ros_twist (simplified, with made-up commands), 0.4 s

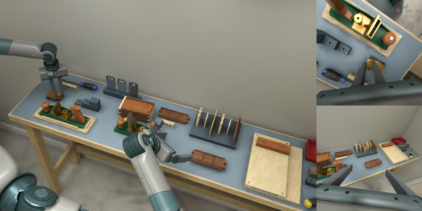R 565 -414 237, 73 -15 -67, -21 -98 0, 128. L 604 329 45, 0 0 -100, -83 56 0, 25. Base. Camera -80 -747 1200, 58 38 -72, 59 -81 4

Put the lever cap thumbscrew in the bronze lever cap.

right_twist: {linear: {x: 0.000, y: 0.000, z: 0.000}, angular: {x: 0.00, y: 0.00, z: 0.00}}
right_gripper: {position: 0.128}
left_twist: {linear: {x: 0.001, y: 0.000, z: -0.001}, angular: {x: -0.01, y: 0.01, z: -2.00}}
left_gripper: {position: 0.000}
cmd_vel: {linear: {x: 0.000, y: 0.000}, angular: {z: 0.000}}
